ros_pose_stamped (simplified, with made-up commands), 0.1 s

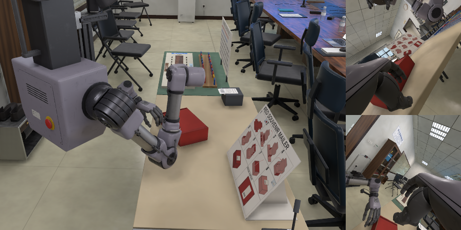R 469 -78 1131, 28 50 -82, 41 71 57, 50, tips 15 14 125, 23 79 125, 5 80 126, -14 79 122, -35 80 109. L 545 111 818, 7 -46 -89, -14 88 -46, 44, tips 15 -17 124, 23 -76 126, 5 -76 125, -13 -76 122, -34 -77 109. Base. Camera -505 -918 1664, 67 57 -47, 65 -76 1
right_pose: {position: {x: 0.4693, y: -0.0784, z: 1.1308}, orientation: {x: 0.244, y: 0.922, z: 0.291, w: 0.075}}
right_gripper: {position: 0.0505}
right_thumb: {thumb_x: 0.0151, thumb_y: 0.0139, thumb_z: 0.1247}
right_index: {index_x: 0.0234, index_y: 0.0790, index_z: 0.1252}
right_middle: {middle_x: 0.0050, middle_y: 0.0798, middle_z: 0.1256}
right_ring: {ring_x: -0.0137, ring_y: 0.0795, ring_z: 0.1219}
right_little: {little_x: -0.0350, little_y: 0.0800, little_z: 0.1094}
left_pose: {position: {x: 0.5446, y: 0.1115, z: 0.8185}, orientation: {x: -0.077, y: 0.968, z: -0.237, w: 0.017}}
left_gripper: {position: 0.0441}
left_thumb: {thumb_x: 0.0148, thumb_y: -0.0172, thumb_z: 0.1239}
left_index: {index_x: 0.0231, index_y: -0.0765, index_z: 0.1255}
left_middle: {middle_x: 0.0050, middle_y: -0.0762, middle_z: 0.1252}
left_ring: {ring_x: -0.0134, ring_y: -0.0765, ring_z: 0.1218}
left_little: {little_x: -0.0343, little_y: -0.0767, little_z: 0.1087}
base: {forward: 0.0000, left: 0.0000, turn_left: 0.000}

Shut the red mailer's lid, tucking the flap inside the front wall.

right_pose: {position: {x: 0.4694, y: -0.0786, z: 1.1309}, orientation: {x: 0.243, y: 0.922, z: 0.291, w: 0.075}}
right_thumb: {thumb_x: 0.0152, thumb_y: 0.0138, thumb_z: 0.1248}
right_index: {index_x: 0.0235, index_y: 0.0790, index_z: 0.1251}
right_middle: {middle_x: 0.0050, middle_y: 0.0796, middle_z: 0.1256}
right_ring: {ring_x: -0.0139, ring_y: 0.0793, ring_z: 0.1219}
right_little: {little_x: -0.0348, little_y: 0.0799, little_z: 0.1094}
left_pose: {position: {x: 0.5695, y: 0.1113, z: 0.8191}, orientation: {x: -0.090, y: 0.973, z: -0.214, w: 0.020}}
left_gripper: {position: 0.0442}
left_thumb: {thumb_x: 0.0148, thumb_y: -0.0171, thumb_z: 0.1239}
left_index: {index_x: 0.0230, index_y: -0.0766, index_z: 0.1255}
left_ring: {ring_x: -0.0133, ring_y: -0.0771, ring_z: 0.1218}
left_little: {little_x: -0.0342, little_y: -0.0774, little_z: 0.1086}
